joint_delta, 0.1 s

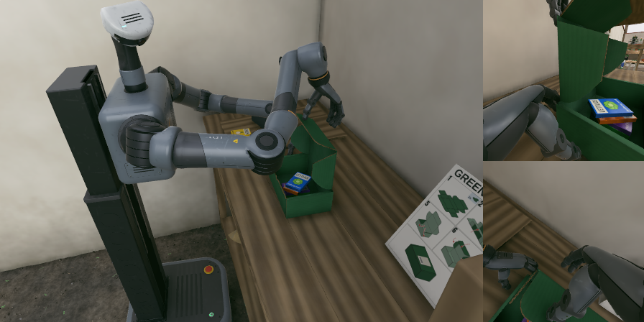R joints 78 30 -49 89 63 -102 61, 607 12 1085, -31 -1 -95, 95 6 -31, 77, tips 16 0 124, 28 94 125, 6 94 125, -17 94 121. L joints 27 48 -34 102 86 -44 8, 581 80 874, -19 -60 -78, -86 48 -16, 78, tips 16 1 123, 28 -94 125, 6 -94 124, -17 -94 121. Torso joints 637. Base. Camera 258 -936 1613, 7 82 -57, 99 -13 -6

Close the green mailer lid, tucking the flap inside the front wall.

R473513503556495489528499t500500500i500500500m500501500r500500500 L496502500506499501502499t500499500i500500500r500499500 B500500500
